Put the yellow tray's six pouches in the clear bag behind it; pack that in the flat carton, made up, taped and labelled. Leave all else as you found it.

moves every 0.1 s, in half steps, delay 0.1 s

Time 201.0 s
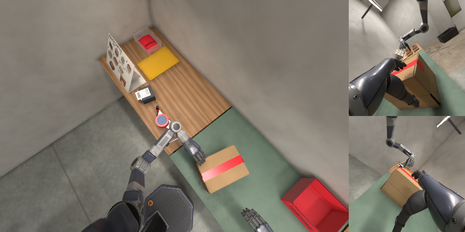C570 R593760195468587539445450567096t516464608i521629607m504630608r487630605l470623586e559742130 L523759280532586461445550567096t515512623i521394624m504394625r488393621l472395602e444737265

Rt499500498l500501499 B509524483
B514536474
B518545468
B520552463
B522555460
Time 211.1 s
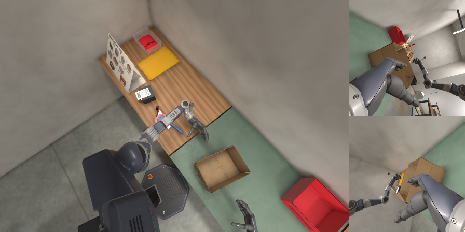C570 R576747207414488549547517587096t515488623i521606624m504606625r487607621l472604602e531745157 L529748309481488403404483521096t515512623i521394624m503393626r488393621l472395602e456743314

R497488497509494486500 L496488499505506483500
L496498499
hold
R498500499
hold
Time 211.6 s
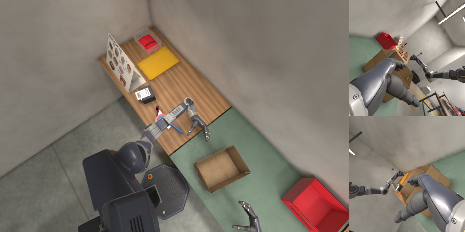C570 R576744206410500543543500590096t515488623i521606624m504606625r487607621l472604602e535741153 L528744310473500404404501527096t515512623i521394624m503393626r488393621l472395602e458740317

hold
hold
hold
R501496523496494480500r500497500l500498501 L518498503520512490500t500499500i500501500m501501499r500503500l500502501
R506496548489490461500t500508502i499496501m500498500r500494500l500497502 L539496508540524479500t500492502i500504501m501503500r500505500l500504502
R509496559487488456500t500502501i500497501m500497500r500496500l500499501 L550494509548528475500t500498501i500502501m500504500r500503500l500502501
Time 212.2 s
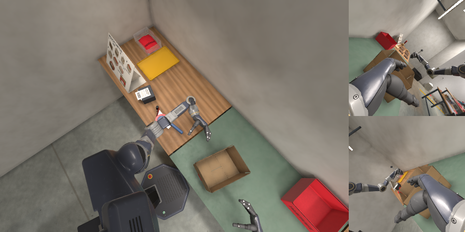C570 R576744209409510540540498592096t515488623i521606624m504606625r487605621l472603603e536740153 L531744310467512406406503533096t515511623i521395625m504394625r488395622l472397603e461738319

R507496559488488457500t500503501i500497501m500495500r500495500l500499500 L548496507548528475500t500495501i500505501m500505500r500505500
R504496556489488455500t500503500i500495500m500495500l501497502 L542494505546528474500m500505500
R502496553489488455500t500506500i500494500m500495500r500494500l500495502 L541494504546528473500t500495500i500506500m500505500r500505500l500502501e555438524
R502494555488488457500i500495500m500495500 L541494504546528473500m500505500l500505503e552438521
R502496555487488456500t500504500i500495500m500495500r500494500 L541494504546528474500t500492501i500503501m500502500r500505500l500506503
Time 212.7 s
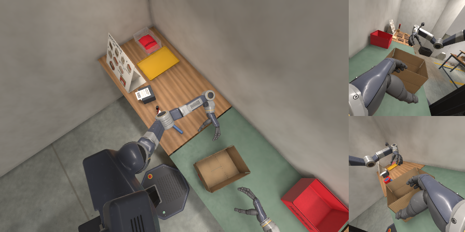C570 R579745225418552525527495596087t515496625i521597625m504599625r488597621l472597606e545735157 L544745314454559434420504559087t515504625i521403626m504401625r488402621l472399604e478721329

R504498556487488456500t500504500i500495500m500495500l500498501 L541496502548528475500t500497500i500502500m500503500l500497498
R504498556488488457500t500506500i500495500m500495500r500495500l501496502e529476515 L541498502548528475500t500494501i500504500r500505500l501500500
R501498557488488457500i500496500m500495500e528474517 L541498502546528474500t500482500i500510500m500506500l500504502
R499498556489488455500t500507500i500495500m500498500r500495500l500494502 L539498502546528474500t500498500i500503500r500505500l500500501
R499498556489488455500t500521499i500488500m500494500 L537500501546528474500t500501499i500503500m500505500l500505502
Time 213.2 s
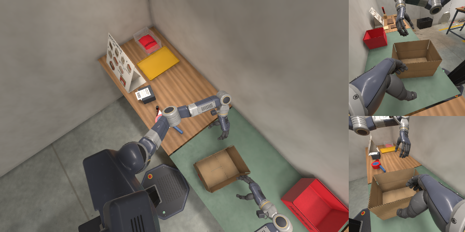C570 R582746240445583508513499599072t515503624i521591625m504592625r488591621l473593608e552729161 L556746317459589480439490578067t515490625i521411626m504407625r488408621l472403606e489709330

R499498556488488457500t500505500i500494500r500494500l500495501 L537500501546530474500t500502499i500501500m500502500r500505500l501507503
R499500556488488457500m500495500 L537500503546530474500t501483499i500509500m500504500l500508503
R500502554489488455500t500496500i500499500m500495500r500495500l500495500 L537504503546528473500t500497500i500503500m500505500r500505500
R500502554489488455500m500495500 L537504503546528473500t499500500i500502500m500505500l500504500e506488502
R498502554488488457500t500504500i500495500m500495500r500495500l500495500 L535504503546528474500t499504500i500502500m500505500r500505500l500504500e506486502
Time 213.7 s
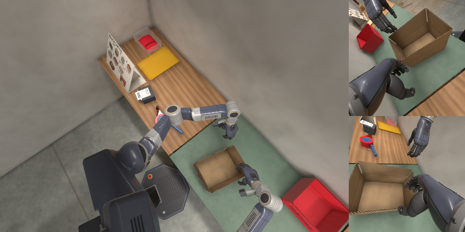C570 R584747255485599493503508600057t515511624i521583625m504585625r488583621l473585609e558723169 L568747320484594530456466583056t516485625i521416626m504413625r488415621l472412610e492704330

R498502554488488457500m500495500 L535504503546528474500m500505500
R498504552490488459500t500508500i500496500m500498500 L536506505546530474500t501493499i500502499m500502499r500503500l500503500
R499502531493492475500t501517497i500492499m500496499 L536508505546530474500t500498500i500502500m500503500r500503500
R500498508499498491500t500503500i500498500m500499500 L532508504541526475500t500492499i500504499m500503499l500503500
R499498497t499495500i500502500 L518504502526516485500t501479496i500513498m500508499
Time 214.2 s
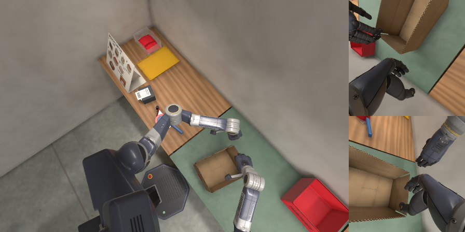C570 R585748267518597483497518598038t516524623i521574625m504579625r488579621l473581609e562717179 L580748323519572567467440573051t515485624i521419626m504419625r488420621l473418609e493703331

Lt500497500i500502500m500501500
L499498497t500506501m500500501
hold
B499501501
Lt500503500 B494507508
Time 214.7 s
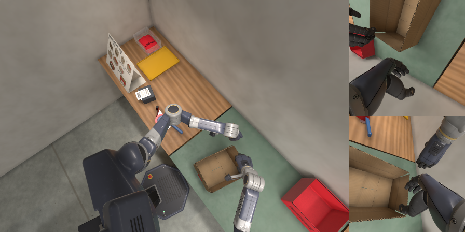C570 R585748267518597484497517599048t515515624i521578625m504579625r488579621l473581609e562717179 L582748323525566571468436570046t515483624i521422626m504421625r488421621l473419609e492703331

B484519521
L491496503 B475529533
B470534538
B472532536
B479524527
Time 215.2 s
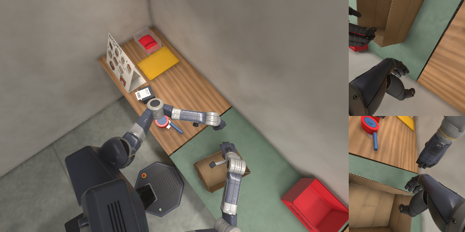C570 R562748287520597486487517598048t515515624i521578625m504579625r488579621l473581609e551717194 L553748343518566573460437566048t515485624i521422626m504421625r488421621l473419609e467704340

B490512513
B498506503
B502512502
B503524504
B502535507
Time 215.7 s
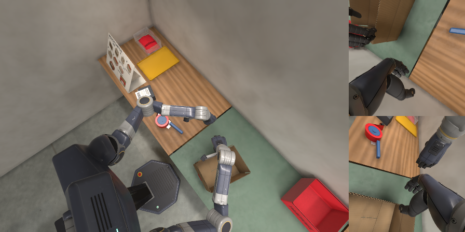C570 R556749295519597487483516597048t515515624i521578625m504579625r488579621l473581609e543717205 L544748350514565574459436564048t515485624i521422626m504421625r488421621l473419609e453703345

B502545510
B502553511
B502558511
B502559512
B503558512
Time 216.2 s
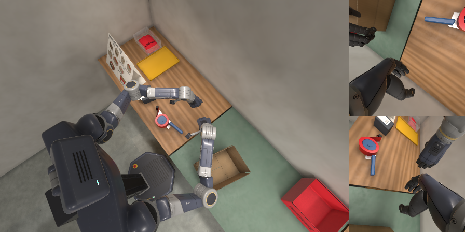C570 R535748326521597487479517596048t515515624i521578625m504579625r488579621l473581609e531717231 L522748380512566574455437563048t515485624i521422626m504421625r488421621l473419609e434704368

B503556511
B503553511
B502547510
B502539508
B501529506
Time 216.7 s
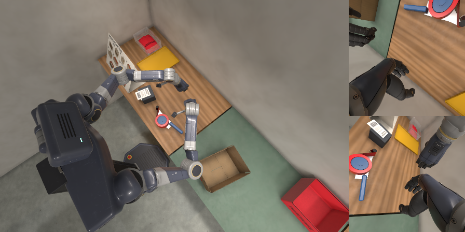C570 R516748356521597488476517595048t515515624i521578625m504579625r488579621l473581609e515717261 L500749409509566575453437561048t515485624i521422626m504421625r488421621l473419609e413703394

B501518503
B501508501
B503505503
B508511506
B515520510
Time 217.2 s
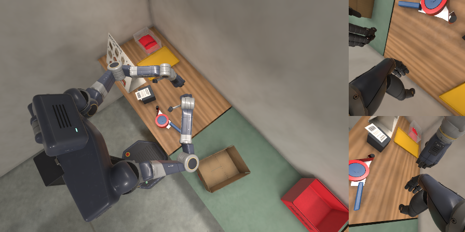C570 R512748362521597489474517595048t515515624i521578625m504579625r488579621l473581609e510717270 L495748416507565575452436560048t515485624i521422626m504421625r488421621l473419609e406703402

B521529515
B525537519
B529543522
B533547524
B536550526
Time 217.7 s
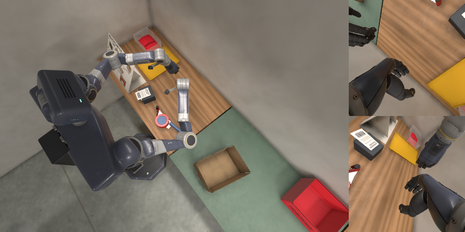C570 R504748395522597490468517593048t515515624i521578625m504579625r488579621l473581609e509717299 L484749447502566575448437557048t515485624i521422626m504421625r488421621l473419609e397704423

B537553528
B537554528
B537554528
B535552527
B533549525
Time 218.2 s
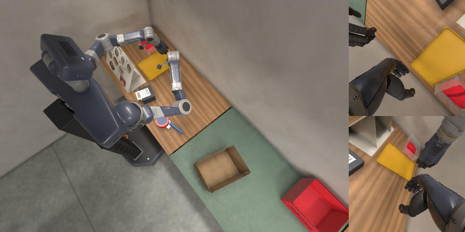C570 R488748441523597492458517589048t515515624i521578625m504579625r488579621l473581609e503717346 L462749491494566575442437551048t515485624i521422626m504421625r488421621l473419609e379703458

B530544523
B527538520
B522531516
B517523512
B511515508
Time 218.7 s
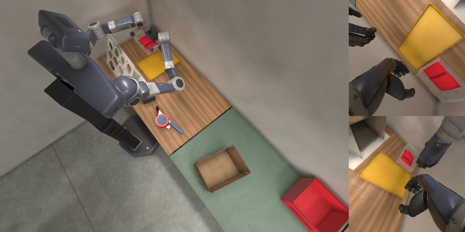C570 R473748474524597494451517586048t515515624i521578625m504579625r488579621l473581609e495717382 L443749522489566574438437547048t515485624i521422626m504421625r488421621l473419609e362703484

B505507504
hold
hold
B501501500
B502503501
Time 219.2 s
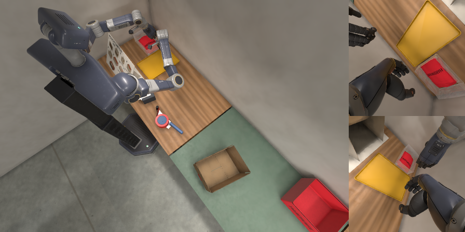C570 R471748477523597495450517585048t515515624i521578625m504579625r488579621l473581609e493717388 L441748524488566575438436546048t515485624i521422626m504421625r488421621l473419609e358703488

B503504502
B503504502
B503504502
B503505503
B504506503
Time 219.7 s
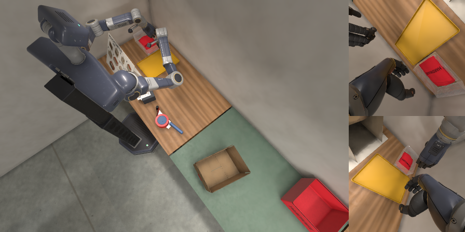C570 R469748481523597494450517585048t515515624i521578625m504579625r488579621l473581609e492717392 L439749528487566574437437545048t515485624i521422626m504421625r488421621l473419609e357703490

B505506503
B505506503
B505507504
B506508504
B506508504
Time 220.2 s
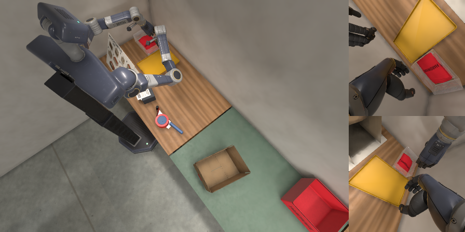C570 R466748486523597495448517584048t515515624i521578625m504579625r488579621l473581609e491717397 L436749533486566574437437544048t515485624i521422626m504421625r488421621l473419609e354703494

B506508504
B506508505
B506509505
B506509504
B506508504
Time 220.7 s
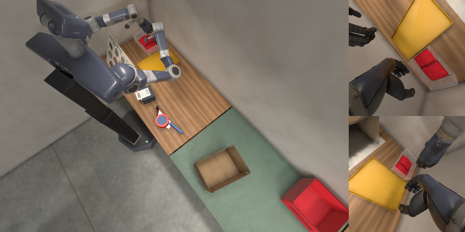C570 R463748493524597495447517583048t515515624i521578625m504579625r488579621l473581609e488717404 L431748539485566574436436543048t515485624i521422626m504421625r488421621l473419609e350703499

B506508505
B506509505
B506508504
B506508504
B505508504
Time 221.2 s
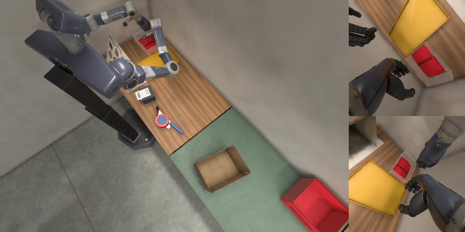C570 R459748500524597496446517582048t515515624i521578625m504579625r488579621l473581609e486717412 L426748546484566573435437542048t515485624i521422626m504421625r488421621l473419609e346703504

B505507504
B505506503
B505506503
B504506503
B503505503
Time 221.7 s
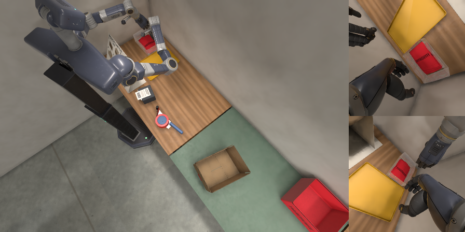C570 R455748505524597496444517581048t515515624i521578625m504579625r488579621l473581609e484717418 L422748551483566573435437541048t515485624i521422626m504421625r488421621l473419609e343703508

B503505502
B503504502
B503503502
B502502502
B501502501
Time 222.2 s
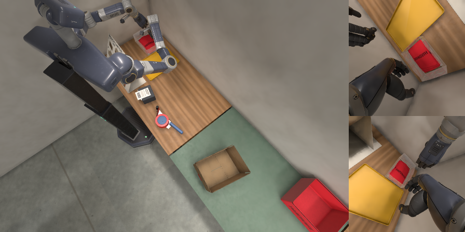C570 R453748509524597496444517581048t515515624i521578625m504579625r488579621l473581609e483717421 L420748554482566573434437541048t515485624i521422626m504421625r488421621l473419609e341703510

hold
hold
hold
hold
hold
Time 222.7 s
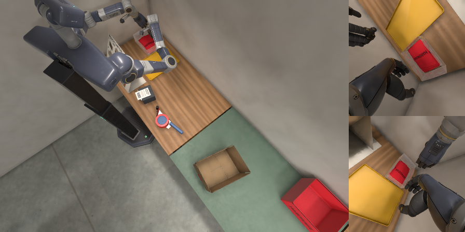C570 R453748509524597496444517581048t515515624i521578625m504579625r488579621l473581609e482717422 L419748554482566573434437541048t515485624i521422626m504421625r488421621l473419609e340703511

hold
hold
hold
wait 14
R486524524502500496500 L486524524500500497500
R474550550506498492500 L472548551501500494500
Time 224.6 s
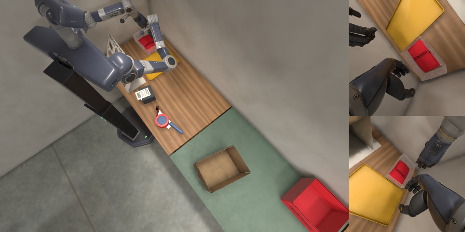C570 R453748510524597497444517581048t515515624i521578625m504579625r488579621l473581609e482717422 L420749555482566573434437541048t515485624i521422626m504421625r488421621l473419609e340703511

R467558561508498491500 L464558560501500494500
R468558562508498491500 L464558560501500494500
R470558558508498491500 L469556557502500493500
R473558553508498491500 L471554552502500493500
R476556546508498491500 L474554544501500494500
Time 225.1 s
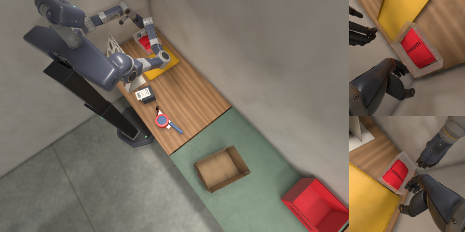C570 R445765527532595502444517581048t515515624i521578625m504579625r488579621l473581609e472718432 L411765572485566573431440540048t515485624i521422626m504421625r488421621l473419609e336711508

R479556538508498494500 L479554535
R486558527 L486554524500502497500
R491558518 L493556514e521512494
R495556509 L495554507
R497552505 L497550503
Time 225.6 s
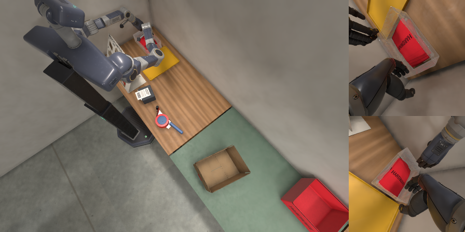C570 R441781536536593506444517581048t515515624i521578625m504579625r488579621l473581609e462720439 L406781580488567573429442541048t515485624i521422626m504421625r488421621l473419609e339715506

R498532501 L499530498
R500508497
hold
hold
hold
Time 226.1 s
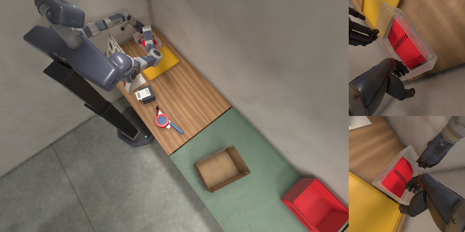C570 R441787537536593506444516581048t515515624i521578625m504579625r488579621l473581609e458722439 L406787581488567573429442541048t515485624i521422626m504421625r488421621l473419609e342717504

hold
L500496497
L502494496
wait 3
R500520497 L499522496
R500546497 L499548496
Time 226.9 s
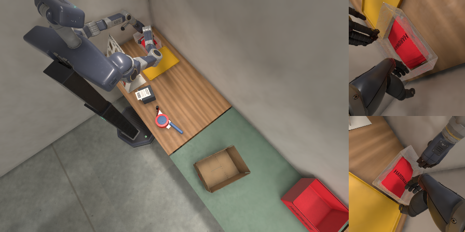C570 R441787537536593506444516581048t515515624i521578625m504579625r488579621l473581609e458722439 L406787581488567573429442541048t515485624i521422626m504421625r488421621l473419609e342717505

R501560494 L500558497
R499556496 L500554497
R499534496 L499532496
R499508496502500499500 L499508496
hold
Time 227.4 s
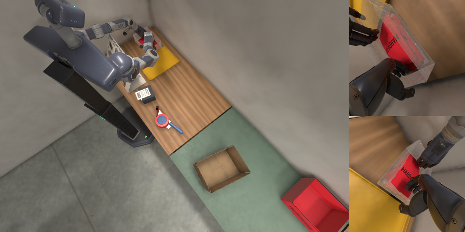C570 R441800537536593506444516581048t515515624i521578625m504579625r488579621l473581609e452724441 L406800581488567573429442541048t515485624i521422626m504421625r488421621l473419609e349721502

Rt500504500i500496500m500496500r500496500l500496500 Lt500495500i500504500m500504500r499504500l500503500
Rt500512500i500488500m500488500r500488500l500488500 Lt500488500i500512500m500512500r499512500l500511500
Lt500496500i500502500m500501500r500506500l500506500
Rt501503500i500499500m499500500r500495500l500495500 Lt500498500i500502500m500502500r500502500l500501500
Rt500499500i500498500m500498500r500498500l500498500 Lt500496500i500504500m500505500r500504500l500504500
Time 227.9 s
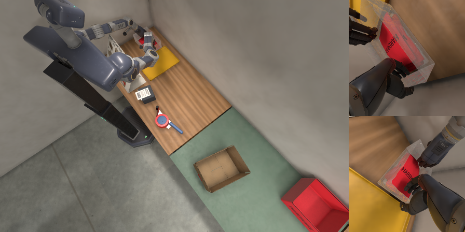C570 R441800537536593506444516581030t515524624i521569625m504569625r488570621l472571609e452724441 L406800581488567573429442541033t515477625i521430626m504429626r487429622l472427610e350721502

Rt500499500m500499500r500499500l500499500 Lt500496500m500505500l500504500
Rt500507499i500494499m500495499 Lt500495500m500506500
Rt500501500i500501500m500499500 Lt500495499i500503499m500502499r500506500l500507500
Rt501504500i500498500m500499500 Lt501490498i500505499m500503499r500506500
Rt500500501i500500501 Lt500499500i501500500m500501500r500499500l500500499
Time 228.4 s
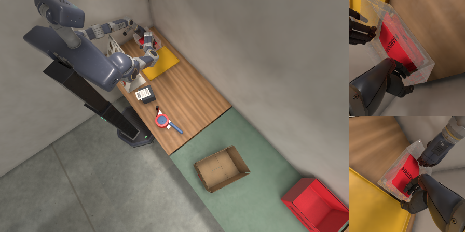C570 R441800537536593506444516581024t515527624i521566625m504567625r488567621l472569609e452724441 L406800581488567573429442541025t515473624i521434625m504433625r487434622l472431610e350721502

Rt500503500i500498500 Li500498500
Rt500499500i500501500 Lt499505501l500496500
Rt500503500i500495500m500496500r500497500l500496500 Lt500498500i500504500m500504500r500505500l500505500
Rt500504500r500496500l500495500 Lt500495500i500504500m500505500r500505500l500505500
Rt500504500i500495500m500495500r500496500l500495500 Li500504500m500505500r500505500l500505500
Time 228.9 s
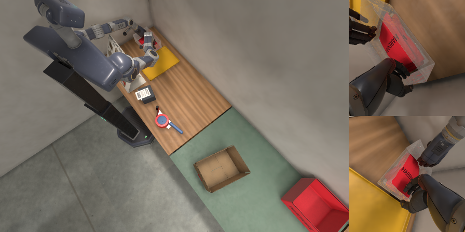C570 R441800537536593506444516581022t515528624i521565625m504566625r488567621l472568609e452724441 L406800581488567573429442541022t515472624i521434625m504435625r487434622l472432609e350721502

Rt500504500i500494500m500495500r500496500l500495500 Lt500496500i500504500m500505500r500505500l500505500
Rt500503500i500494500m500495500r500496500l500495500 Lt500496500i500504500m500505500r500505500l500505500
Rt500503500i500494500m500495500r500496500l500495500 Lt500496500i500504500m500505500r500505500l501505500
Rt500504500i500494500m500495500r500496500l500494500 Lt500496500i500505500m500505500r500506500l501505500
Ri500494500m500495500r500496500l500494500 Lt500496500m500505500r500505500l500505500
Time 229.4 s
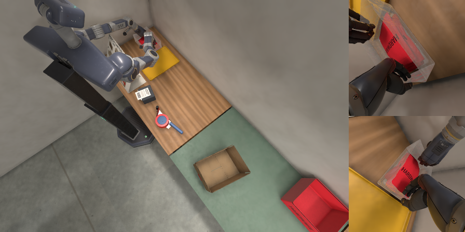C570 R441800537536593506444516581008t515534624i521556626m504558625r488560621l472560609e452724441 L406800581488567573429442541007t515464624i521441625m504443626r487443622l472441609e350721502

Rt500504500m500495500r500496500l501494500 Lt500496500i500505500m500505500r500506500l500505500
Rt499504500i500494498m500495500r500496500l501494500 Lt500496500i500505500m500506500r500506500l500505500
Rt499504500m500495500r500496500l500494500 Lt500495500i500505500m500506499l500505500
Rt500505500m500495500r500496500 Lt500494500i500506499m500506499l500504500
Rt500507500m500495500r500495500 Lt500493499i500506498m500504499
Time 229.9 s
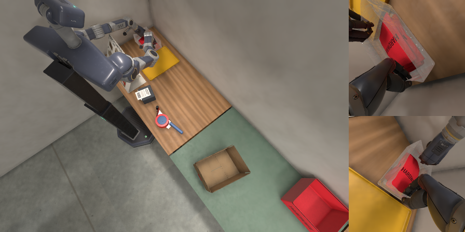C570 R441800537536593506444516581000t515537625i521550625m504551626r488554621l472551610e452724441 L406800581488567573429442541000t515461625i521447626m504450626r487452622l472449609e350721502

Rt500508499r500495500 Li500505499m500501499
Rt501507498m500498499r500495500 Lt500491497i499506498m500503498
Rt502513495i499494498m501496497 Lt501485495i499509497m500505498
Rt502518493i499490497m501494497 Lt501482493i498511496m501506497
Rt502519493m501494497
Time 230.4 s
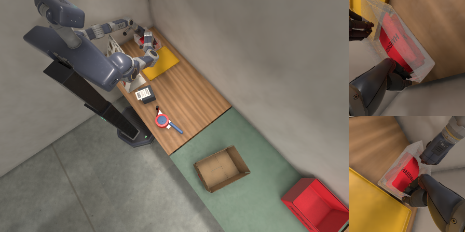C570 R441800537536593506444516581000t514539625i522551626m504549626r488547622l472549609e452724441 L406800581488567573429442541000t515459625i521448626m504451626r487452622l472451609e350721502

hold
Rm500494497
Ri498492497
hold
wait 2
R500474497e515490503 L501472494
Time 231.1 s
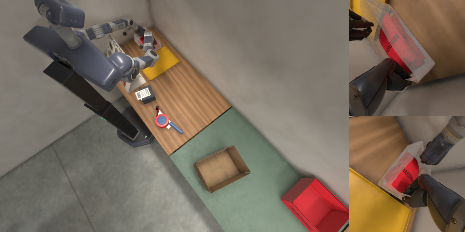C570 R441800537536593506444516581000t514540625i522549625m504548626r488547621l472549609e452724441 L406800581488567573429442541000t515459625i520448626m505452626r487452622l472451609e350721502

R502450496e528486500 L501448494
R502430493 L501430494
R501418492 L502418490500498500500e468472518
R503412495499498498500 L503412487e470468520
R503410495 L504410486
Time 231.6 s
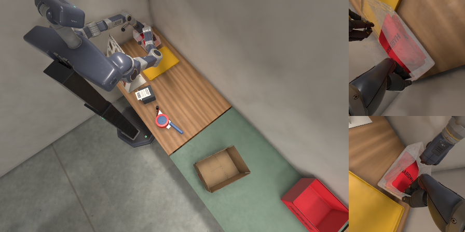C570 R441786536536593507444516581000t514540625i522549625m504548626r488547621l472549609e460721439 L407786580488567573429442541000t515459625i520448626m505452626r487452622l472451609e341717505

R505412491497498500500 L507412484499498498500
R510414487497498500500 L508414481
R514418483497496500500e526470500 L510420474497496500500
R516424479499496498500e529470497 L512422470498494501500
R518426478499496498500 L515424467500494500500
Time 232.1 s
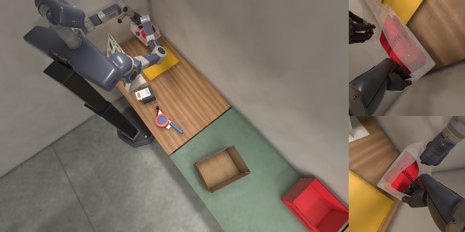C570 R443762534537593506442518579000t514540625i522549625m504548626r488547621l472549609e468714439 L409763575487568572428444540000t515459625i520448626m505452626r487452622l472451609e335710508

R518426478497494500500 L515424467500494500500
R519426476499494498500 L513424466499494498500e506464513
R518426475499494498500 L513426466499494498500
R517424476 L512426467500494500500
R518426478498494501500 L515426465500496500500
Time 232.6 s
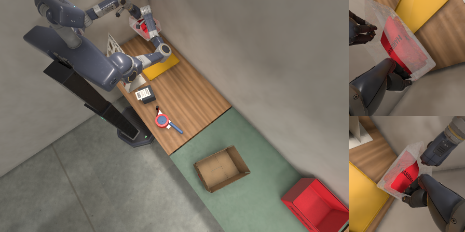C570 R448742528538592507438519576000t514540625i522549625m504548626r488547621l472549609e475707437 L412742567483568571425444536000t515459625i520448626m505452626r487452622l472451609e334701511

R519426476499494498500e520462499 L516424466500494500500
R518430478499496498500 L513430469497494500500
R511456486 L508456478
hold
hold
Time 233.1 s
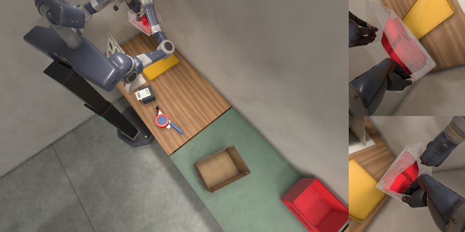C570 R453724523538592508435520573000t514540625i522549625m504548626r488547621l472549609e480699436 L415724559481569570423445533000t515459625i520448626m505452626r487452622l472451609e337694513

hold
hold
hold
hold
R499500496
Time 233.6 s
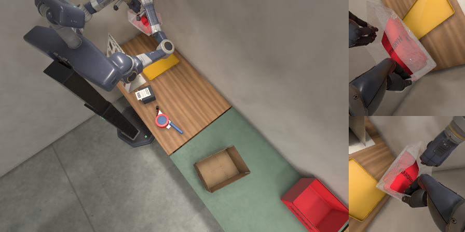C570 R453724523538592508435520573000t514540625i522549625m504548626r488547621l472549609e480699436 L415724559481569569423445533000t515459625i520448626m505452626r487452622l472451609e337693513

hold
L499500498
hold
hold
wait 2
B498498499
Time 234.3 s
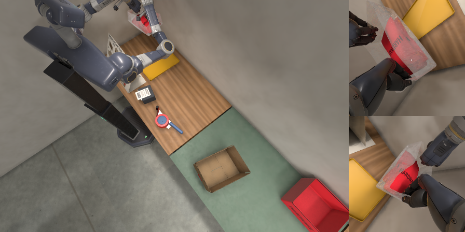C570 R453724523538592508435520573000t514540625i522549625m504548626r488547621l472549609e480699436 L415724559481569569423445533000t515459625i520448626m505452626r487452622l472451609e337694513

B492489494
L501496494 B483477488
L506492485503500500500 B478469485
B479470485
B486480489
